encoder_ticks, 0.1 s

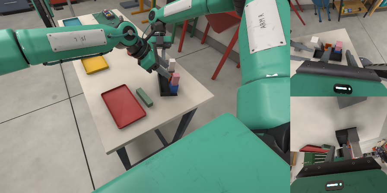R joints -64 140 35 75 151 -98 38, 555 -358 72, -64 32 -70, -45 -89 1, 28. L joints 101 -7 -101 80 -44 43 -49, 447 -317 129, -32 -65 -68, -90 44 0, 50. Torso joints 561. Camera 122 -39 486, 55 -30 -78, -49 -87 0
1321,3638,2447,2896,3771,938,2480,28,3196,1971,904,2963,1552,2537,1495,50,561

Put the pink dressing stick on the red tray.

1309,3630,2443,2934,3764,981,2487,28,3183,1947,893,2950,1542,2520,1499,50,561
